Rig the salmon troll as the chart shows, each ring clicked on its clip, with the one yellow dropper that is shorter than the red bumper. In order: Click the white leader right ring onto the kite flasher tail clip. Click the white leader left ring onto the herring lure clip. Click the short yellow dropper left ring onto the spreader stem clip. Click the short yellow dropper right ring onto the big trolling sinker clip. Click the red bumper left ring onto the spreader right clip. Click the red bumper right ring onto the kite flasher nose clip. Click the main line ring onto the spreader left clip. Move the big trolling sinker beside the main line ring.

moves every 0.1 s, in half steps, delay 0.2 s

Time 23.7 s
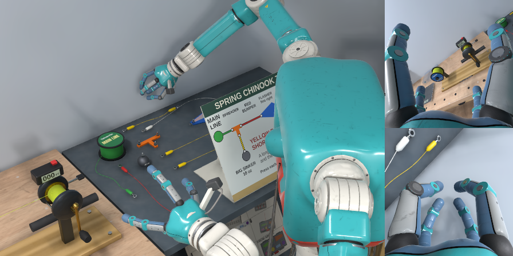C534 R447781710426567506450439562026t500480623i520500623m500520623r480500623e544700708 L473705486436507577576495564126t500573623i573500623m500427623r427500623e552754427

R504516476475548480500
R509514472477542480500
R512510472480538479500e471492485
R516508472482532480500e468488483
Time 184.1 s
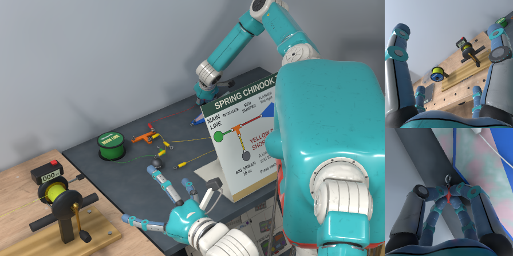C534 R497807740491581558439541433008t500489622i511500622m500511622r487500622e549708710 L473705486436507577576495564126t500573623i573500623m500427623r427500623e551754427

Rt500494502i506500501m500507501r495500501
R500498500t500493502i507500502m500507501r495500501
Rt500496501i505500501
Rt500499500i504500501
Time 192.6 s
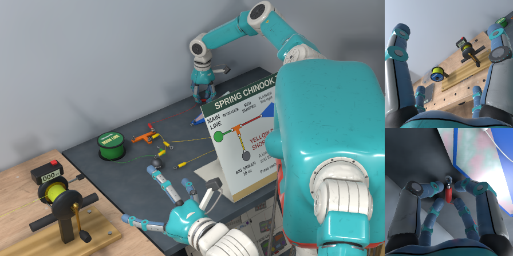C534 R496809742500600496441497419026t500480623i520500623m500520623r480500623e547716710 L473705486436507577576495564126t500573623i573500623m500427623r427500623e551754427

hold
Rt500504500m500495500r505500500
Rt500504501i495500500m500494500r505500500
Rt500504501i495500500m500495500r505500500
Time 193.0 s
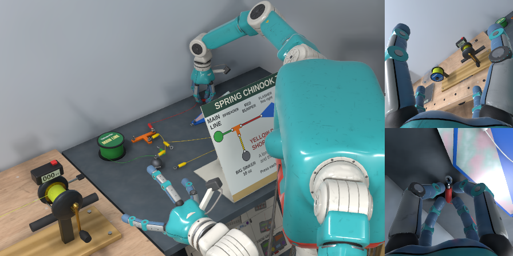C534 R496809742500600496441497419019t500484623i517500623m500516623r484500623e547716710 L473705486436507577576495564126t500573623i573500623m500427623r427500623e551754427

Rt500505500i495500500m500499500r501500500
Rt500504498i495500498m500494497r506500497
Rt500510494i486500492m500483491r516500491
Rt500508495i488500493m500485492r513500493
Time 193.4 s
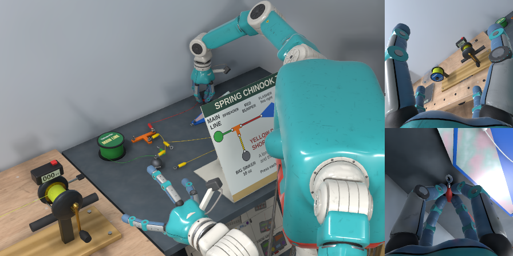C534 R496808742500600496441497419014t500487624i514500624m500514624r486500624e547716710 L473705486436507577576495564126t500573623i573500623m500427623r427500623e551754427

Rt500504498i493500496m500491496r508500496
Rt500504498i492500495m500490495r509500495
Rt500505497i491500495m500489494r511500494
Rt500506497i489500494m500487493r512500494
Rt500507496i488500493m500486492r513500493
Ri487500493m500485492r514500492
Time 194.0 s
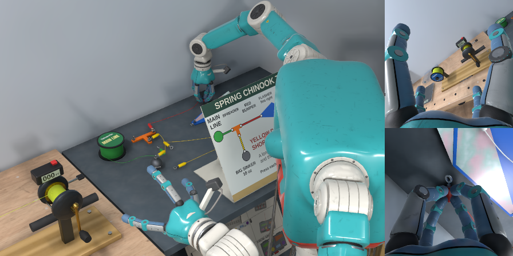C534 R496808742500600496441497419009t500489622i512500622m500512623r488500623e547716710 L473705486436507577576495564126t500573623i573500623m500427623r427500623e551754427

R503496499507500500500t500508495i486500492m500484491r516500491
R502492497521500502500t500509495i484500491m500482490r517500490
R504490493535500505500t500510494i483500490m500481489r518500489
R504490491546500507500t500511494i482500489m500480488r519500488
R505494489549500509500t500512493i481500488m500479487r520500487
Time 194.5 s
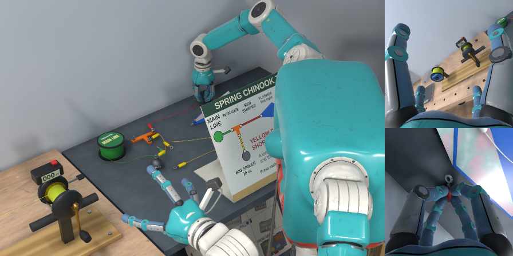C534 R496808742500600503441503419009t500490622i512500622m500512623r489500623e549713711 L473705486436507577576495564126t500573623i573500623m500427623r427500623e551754427

R502498489552500509500i480500487m500478486r521500487
R502500489552500509500t500513492i479500486m500477485r522500486
R500502493545500509500t500514491i478500485m500476484r523500484
R501504496536500507500m500476483r524500484e487516498
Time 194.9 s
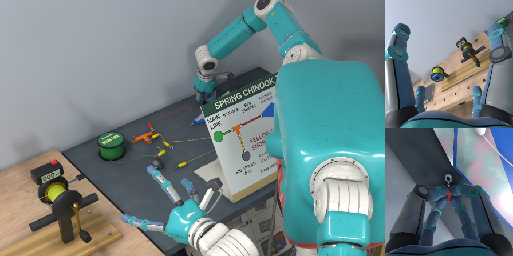C534 R497807741495592538441528424009t500489622i511500622m500511623r489500623e552708711 L473705486436507577576495564126t500573623i573500623m500427623r427500623e551754427

R501502498521500505500t500510493i483500488m500481487r518500488
Rt500502498i494500496m500494495r506500496
Rt500494501i504500500m500504500r496500500
Rt500493502i506500501m500506501r494500501
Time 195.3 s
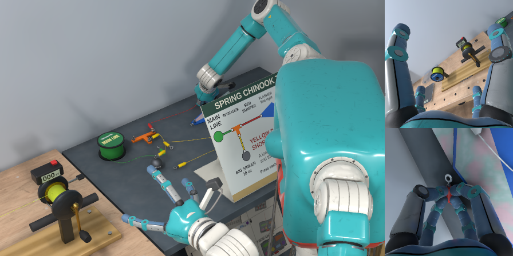C534 R497808740490579560439543433008t500489622i511500622m500511623r489500623e550710711 L473705486436507577576495564126t500573623i573500623m500427623r427500623e551754427

Rt500493502i507500502m500506501r494500501
Rt500495501i506500501m500506501r494500501
R501490498493500500500i505500500m500506500
R502482497482500498500i505500501m500506501
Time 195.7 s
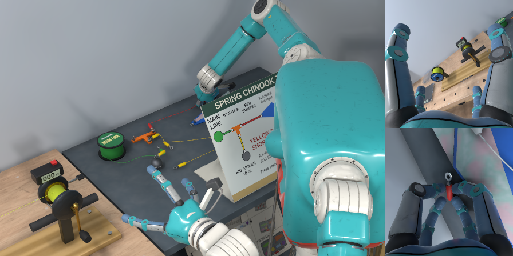C534 R497808740490579560439543434019t500483623i516500623m500515623r484500623e550710711 L473705486436507577576495564126t500573623i573500623m500427623r427500623e551754427

R503482499468500493500i502500501m500503501
R502486504453500490500m500500501
R499488509445500492500m500499500
R497488512444500494500e503512502
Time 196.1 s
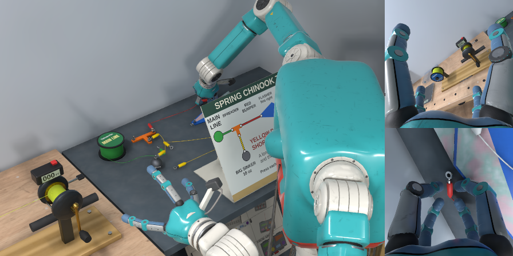C534 R498805739493586550440536429028t500480623i521500623m500521623r480500623e552707711 L473705486436507577576495564126t500573623i573500623m500427623r427500623e551754427

R498490511450500492500e496528502
R500494510457500493500
R498494506471498497500
R499496502
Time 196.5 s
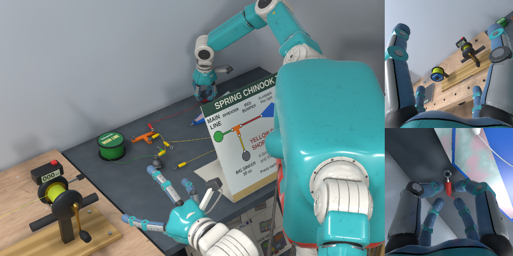C534 R497804741499599513441510420027t500480623i520500624m500520624r480500623e553708711 L473705486436507577576495564126t500573623i573500623m500427623r427500623e551754427

R500496500497500501500
hold
hold
R502504501500496500500
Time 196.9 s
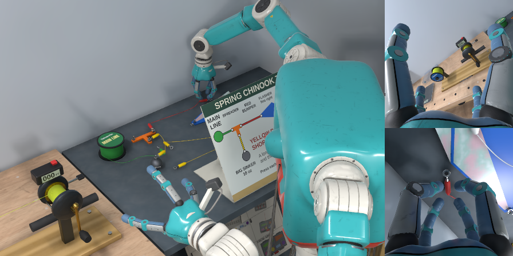C534 R497803741500600500442500419027t500480623i520500624m500520623r480500623e551711711 L473705486436507577576495564126t500573623i573500623m500427623r427500623e551754427

R501510503500488500500
R501516503500488500500
R502520501
R501518498500498500500
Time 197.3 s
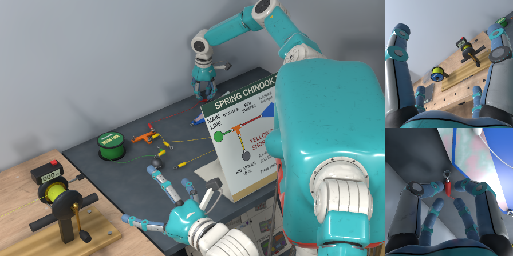C534 R497805742500600500445500417027t500480623i520500624m500520623r480500623e551712711 L473705486436507577576495564126t500573623i573500623m500427623r427500623e551754427

R500514500
R500508500
hold
hold
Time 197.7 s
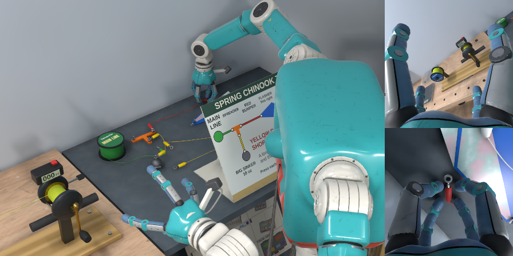C534 R497809742500600500447500415027t500480623i520500624m500520623r480500623e549715711 L473705486436507577576495564126t500573623i573500623m500427623r427500623e551754427

Rt500505500i494500500m500495500r506500500
hold
Rt500505500i494500500m500494500r506500500
Rt500505500i494500500m500494500r506500500
Rt500505500i494500500m500494500r506500500
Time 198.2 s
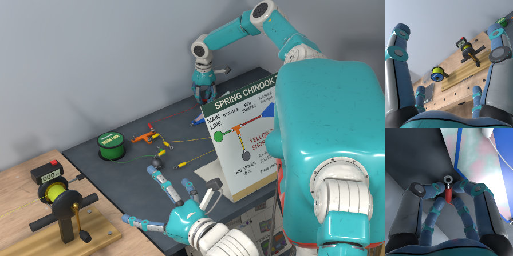C534 R497809742500600500447500415020t500484623i517500624m500517624r483500624e549715711 L473705486436506577576495564126t500573623i573500623m500427623r427500623e551754427

Rt500506497i490500495m500490495r510500495
Rt500515490i477500484m500477484r523500484
Rt500523483i467500473m500467473r533500472
Rt500524482i467500472m500467472r533500471
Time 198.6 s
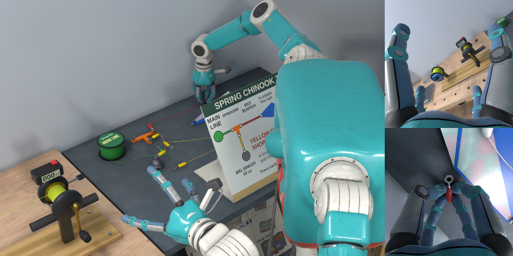C534 R497809742500600500447500415014t500487624i514500624m500514624r487500624e549715711 L473705486436506577576495564126t500573623i573500623m500427623r427500623e551754427

Rt500519486i470500475m500470475r531500475
Rt500520486i469500474m500469474r531500474
hold
hold
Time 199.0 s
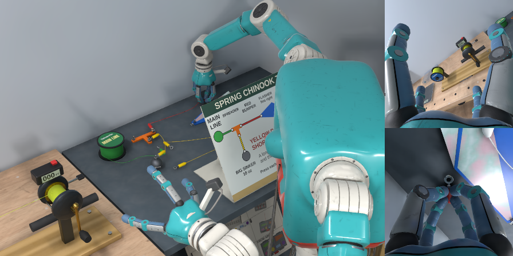C534 R497809742500600500447500415008t500490621i511500622m500511622r489500622e549715711 L473705486436506577576495564126t500573623i573500623m500427623r427500623e551754427

R501486498
R501472496500504500500
R498462482500520500500
R497464464500538500500
R499474451500554500500
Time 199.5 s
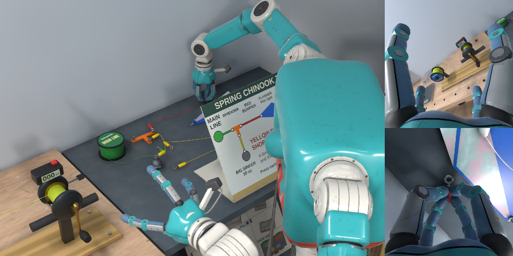C534 R497806741500600500446500416008t500490621i511500622m500511622r489500622e550713711 L473705486436507577576495564126t500573623i573500623m500427623r427500623e551754427

R498484446500566500500
R492492444500570500500
R484494446500572500500
R476496450500572500500
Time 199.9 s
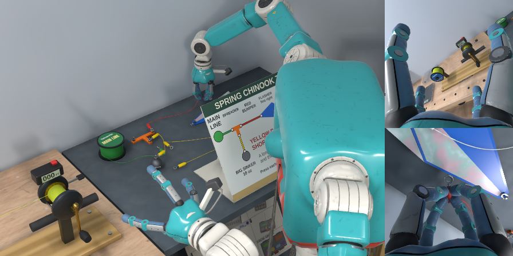C534 R496801732500600501419500441008t500490621i511500622m500511622r489500622e553707711 L473705486436507577576495564126t500573623i573500623m500427623r427500623e551754427

R470498451500572500500e479500495
R467498456500566500500
R465500462500556500500
R471506471501544498500
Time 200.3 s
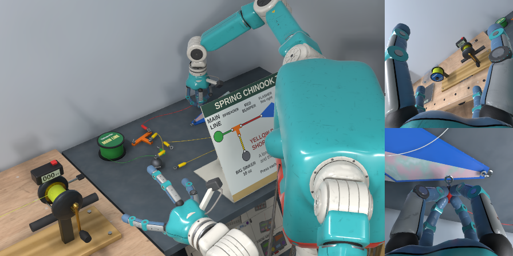C534 R492801721501600501401501489008t500490621i511500622m500511622r489500622e551706711 L473705486436507577576495564126t500573623i573500623m500427623r427500623e551754427

R476508479501534498500
R488506489500518500500t500519486m500468473r532501473
R495500497
hold
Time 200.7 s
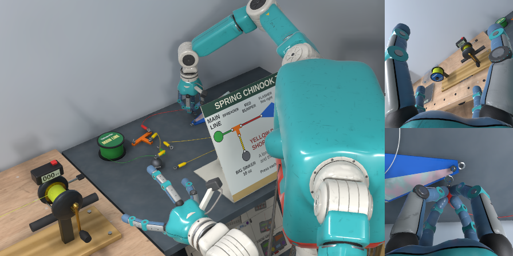C534 R485802714502600501403502523008t500490621i511500622m500511622r489500622e545709710 L473705486436507577576495564126t500573623i573500623m500427623r427500623e551754427

R502498501500500500500
hold
hold
hold
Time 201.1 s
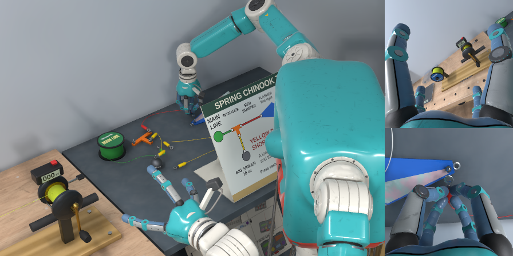C534 R484802714502600501403502526008t500490621i511500622m500511622r489500622e545710710 L473705486436507577576495564126t500573623i573500623m500427623r427500623e551754427

hold
Ri468501473r532501473
hold
R501498498
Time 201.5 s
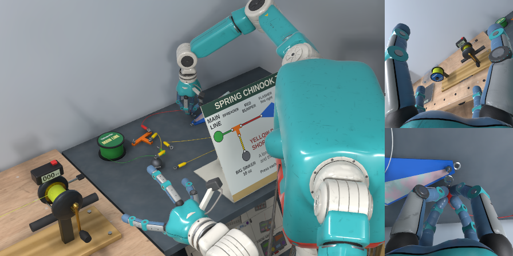C534 R484802714502600501403502526008t500490621i511500622m500511622r489500622e545710710 L473705486436507577576495564126t500573623i573500623m500427623r427500623e551754427

R504502493
R506506492
R506510494
R502510497
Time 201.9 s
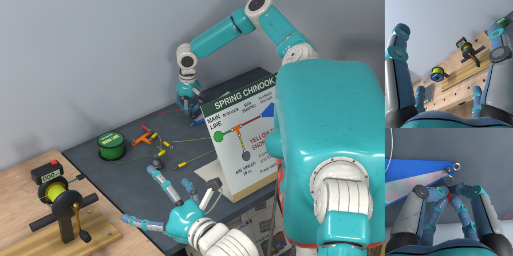C534 R485803714502600501403502526008t500490621i511500622m500511622r489500622e545710710 L473705486436507577576495564126t500573623i573500623m500427623r427500623e551754427

R501510498
R503510499
R503512499t500519487i468501473r532501473
R500510500i468501473r532501473
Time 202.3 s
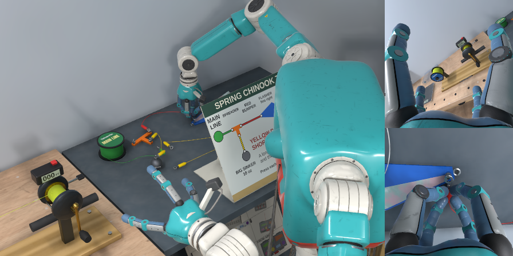C534 R485805713502600501403502526008t500490621i511500622m500511622r489500622e545711710 L473705486436507577576495564126t500573623i573500623m500427623r427500623e551754427

R500504500i468501473r532501473
Ri468501473r532501473
Ri468501473r532501473
Ri468501473r532501473
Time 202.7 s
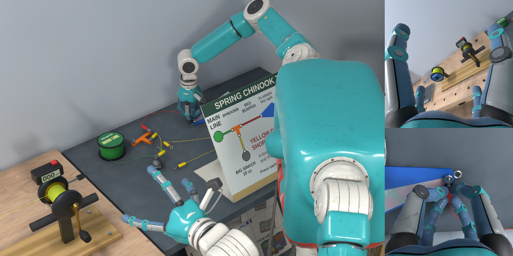C534 R485807713502600501403502526008t500490621i511500622m500511622r489500622e544712709 L473705486436506577576495564126t500573623i573500623m500427623r427500623e551754427

R502502501503500502500t500521485i466501469m500465468r535501468
R503506499509500504500t500522484i465501468m500465467r535501467
R504512498514500507500i465501468r535501467
R504516498518500510500i465501468m500464466r535501467
R504518498516500508500t500521485i466501469r535501467
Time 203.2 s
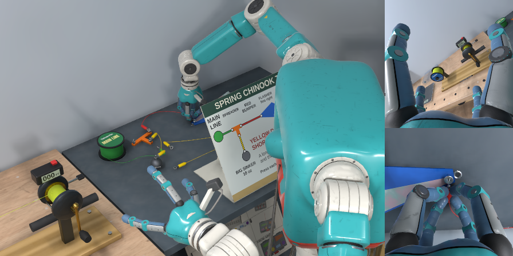C534 R485807713500600505403498526007t500491621i511500621m500511622r489500622e544712710 L473705486436506577576495564126t500573623i573500623m500427623r427500623e551754427

R504522498514500507500t500522482m500465467
R501524498511500505500
R501522498508500506500
R501522498
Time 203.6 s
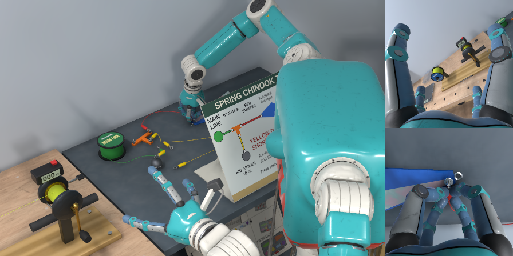C534 R486808712493598516404489525007t500491619i510500620m500511622r489500622e546711710 L473705486436506577576495564126t500573623i573500623m500427623r427500623e551754427

hold
R500518500498500499500t500522485i466500471
R501512503488500492500
R499504504483500489500
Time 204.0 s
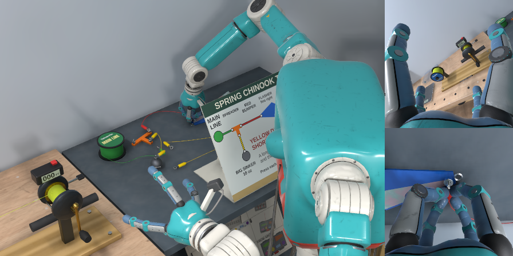C534 R486808712492598518404487525007t500491618i511500620m500511622r489500622e546711710 L473705486436506577576495564126t500573623i573500623m500427623r427500623e551754427

R499496504485500490500
R499490502489500495500
R500490500
R500492500500500500500t500523482i465500469m500465468
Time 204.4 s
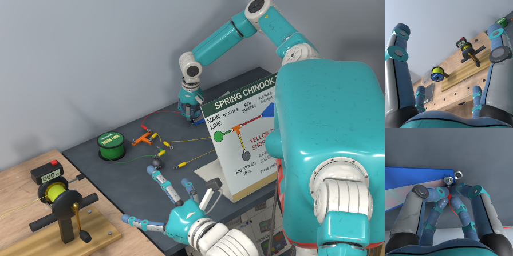C534 R485808713499600507403497526007t500491620i511500621m500511622r490500622e545711710 L473705486436507577576495564126t500573623i573500623m500427623r427500623e551754427

hold
hold
hold
R503502499
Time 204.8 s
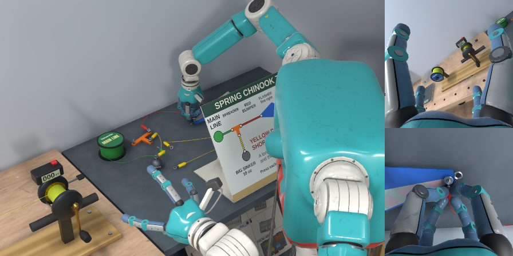C534 R485807713499600506403498526007t500491620i511500621m500511622r490500622e545711710 L473705486436507577576495564126t500573623i573500623m500427623r427500623e551754427

R503506499t500517489i474500481m500474481r527500480
Rt500506497i490500495m500490495r510500495
R500500500t500499500i501500500m500501500r499500500
Rt500498500i502500500m500502500r498500500
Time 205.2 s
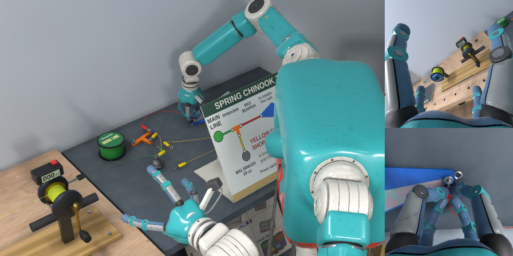C534 R485808713499600506403497526007t500491620i511500621m500511622r489500622e545711710 L473705486436507577576495564126t500573623i573500623m500427623r427500623e551754427

Rt500497500i503500500m500503500r497500500
Rt500497500i503500500m500503500r497500500
Rt500497500m500503500r497500500
Rt500497500i502500500m500503500r497500500
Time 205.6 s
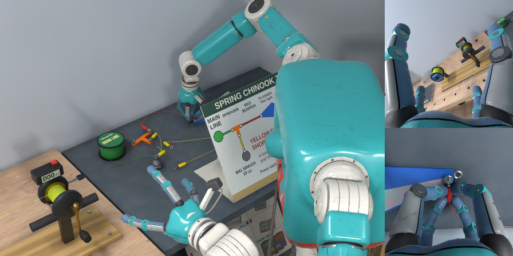C534 R485807713499600506403497526013t500488620i514500621m500514622r487500622e545711710 L473705486436507577576495564126t500573623i573500623m500427623r427500623e551754427

Ri502500500
Rt500498501i501500500m500501500r499500500
R500494500t500498501
R500478500m500499500
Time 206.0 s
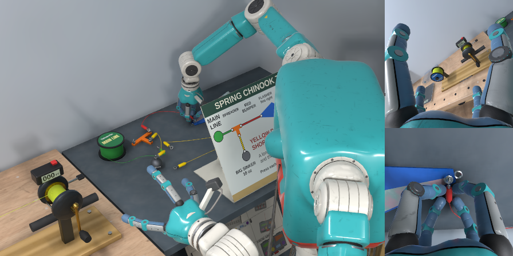C534 R485808713499600506403498526019t500485620i516500621m500517622r484500622e545712710 L473705486436507577576495564126t500573623i573500623m500427623r427500623e551754427

R504458501501496503500t500501500
R515440503508490510500t500499501i501500501m500502500r498500500
R534430506515484517500t500498501i502500501r497500500
R569440513526478522500t500497502i503500502m500503501r497500501
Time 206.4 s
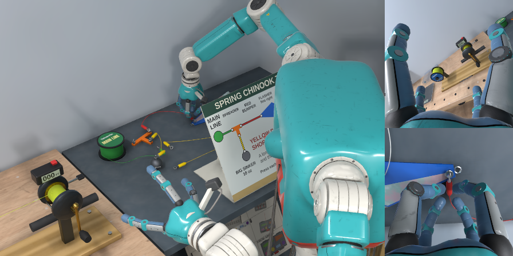C534 R486802713497600507403496524019t500484621i516500622m500517622r484500622e547709710 L473705486436507577576495564126t500573623i573500623m500427623r427500623e551754427

R599458518534472521500i503500501
R613474518526466508500t500498501
R616484521516466491500
R616492525511466481500
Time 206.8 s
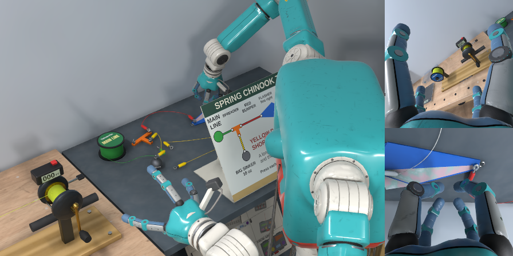C534 R501791716480595525402479504025t500481623i519500623m500519623r481500623e564694710 L473705486436506577576495564126t500573623i573500623m500427623r427500623e551754427

R617496526510464478500e550456476
R619498527508464477500e546460475
R611500525505468479500
R593502519493474481500
